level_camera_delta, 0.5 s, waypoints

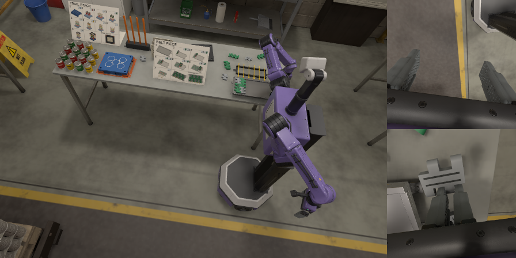R 801 1463 1305, 0 100 1, 100 0 -2, 13. L 600 1169 274, 0 100 0, 41 0 91, 94. Base. Camera 1525, 6 86 50, 100 -7 0

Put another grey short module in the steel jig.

R458451502499453500487 L500500500 B500500500
